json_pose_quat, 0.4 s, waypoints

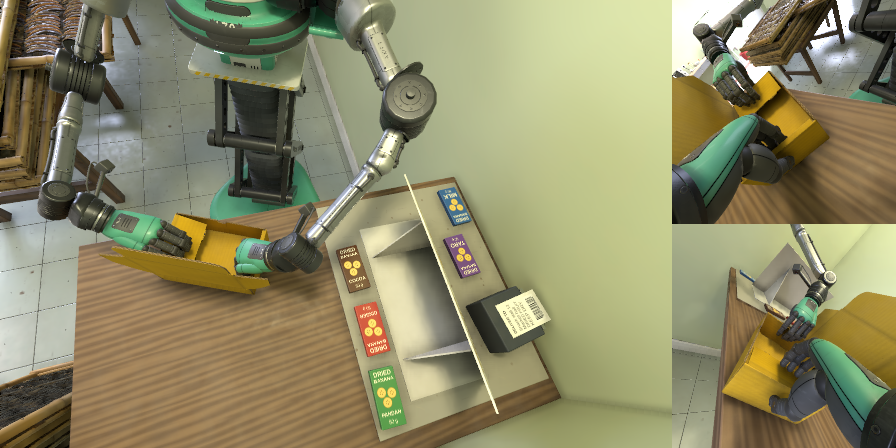R 487 -83 898, 4 37 -93, 12 92 37, 47, tips 15 18 124, 21 80 125, 4 79 125, -12 76 122, -27 78 109. L 502 113 885, 0 0 -100, 17 98 0, 3, tips 18 -40 123, 23 -59 125, 4 -57 124, -12 -56 121, -27 -55 108. Base. Camera 711 230 1606, -42 7 -91, -9 99 12
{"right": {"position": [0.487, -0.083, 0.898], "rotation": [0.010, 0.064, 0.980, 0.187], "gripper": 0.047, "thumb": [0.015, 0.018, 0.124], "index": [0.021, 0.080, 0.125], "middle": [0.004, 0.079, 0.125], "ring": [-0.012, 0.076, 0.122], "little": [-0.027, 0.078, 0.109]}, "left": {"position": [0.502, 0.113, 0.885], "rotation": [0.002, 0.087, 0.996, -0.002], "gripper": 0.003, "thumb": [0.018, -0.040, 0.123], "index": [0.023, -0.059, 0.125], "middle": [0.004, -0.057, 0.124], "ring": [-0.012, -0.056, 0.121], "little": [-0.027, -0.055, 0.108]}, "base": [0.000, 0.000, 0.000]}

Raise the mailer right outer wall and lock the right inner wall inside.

{"right": {"position": [0.490, -0.091, 0.881], "rotation": [-0.002, 0.037, 0.998, 0.043], "gripper": 0.037, "thumb": [0.015, 0.024, 0.124], "index": [0.021, 0.077, 0.125], "middle": [0.004, 0.075, 0.125], "ring": [-0.012, 0.073, 0.122], "little": [-0.027, 0.076, 0.109]}, "left": {"position": [0.500, 0.115, 0.871], "rotation": [-0.003, 0.088, 0.996, 0.001], "gripper": 0.000, "thumb": [0.019, -0.071, 0.106], "index": [0.020, -0.040, 0.117], "middle": [0.005, -0.049, 0.121], "ring": [-0.012, -0.053, 0.120], "little": [-0.028, -0.053, 0.108]}}
